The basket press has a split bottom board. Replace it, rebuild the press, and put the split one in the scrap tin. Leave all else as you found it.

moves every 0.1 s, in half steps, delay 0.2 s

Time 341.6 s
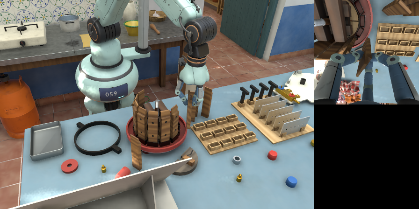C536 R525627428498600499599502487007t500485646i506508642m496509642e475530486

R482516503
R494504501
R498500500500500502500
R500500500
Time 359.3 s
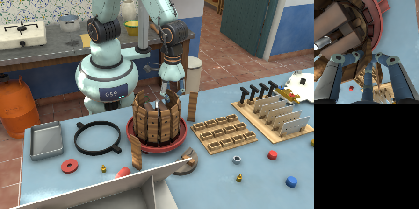C536 R510638449499600495561505579008t500485646i505509642m494509642e464519499

Rt500518491i485488489m515488489
Rt500501500i499500500m501500500
Rt500498500i502501500m498501500
Rt500496500i503502500m497502500
Rt500493500i508502501m493502501
Rt500492500i510502503m491502503
Rt500494500i511501503m490501503
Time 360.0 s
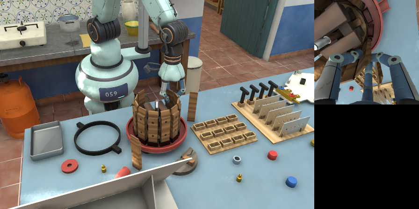C536 R510638449498600495561505579014t500482646i507511642m492511643e464519499

Rt500498500i508501503m492501503
Ri506500501
Ri503500501m497500501
R500486500
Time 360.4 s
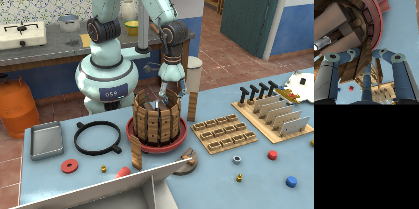C536 R510638449498600495561505579029t500475646i517512645m482512646e464519499

R500462500i501500501
R500438502500498500500t500499500i501500500m498501500
R502422501500492500500i501500500
R525432510500480500500
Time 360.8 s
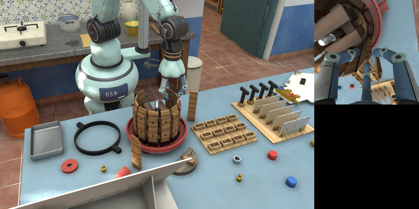C536 R510632449499600495561505579032t500476646i521512647m480512647e463518501

R569462526500462502500
R596496535501450504500
R598526535503452503500
R575540528502460501500
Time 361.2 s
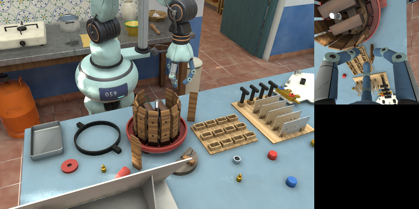C536 R520621453499600494543506590034t500475646i521512646m478513647e461515505

R541542516500470500500
R516532506500482498500
R505516503
hold
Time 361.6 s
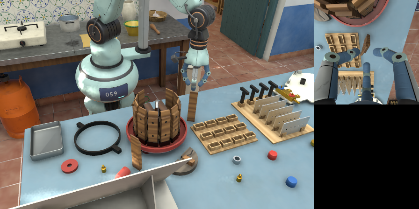C536 R533629458498600495517505598034t500475646i521512646m478513647e472520502

hold
hold
R500516498
R500532498500498500500
R500542500
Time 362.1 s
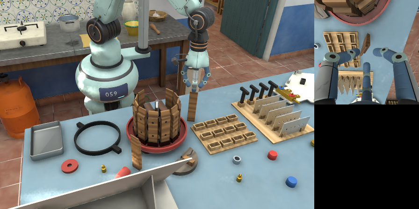C536 R534630458499600495516505599034t500475646i521512646m478513647e472521502

R500544500
R500540500
R500534500t500505500i496498500m504497500
R500518500
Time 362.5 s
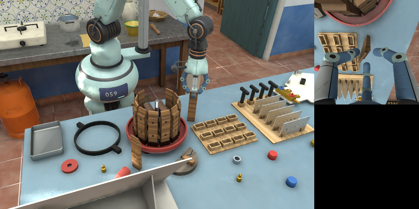C536 R534638458499600495515505599034t500475646i521512646m478513647e476523499

R500506500t500505500i496498500m504497500
Rt500505500i496498500m505498500
Rt500505500i496498500m505498500
Rt500505500i496498500m505498500
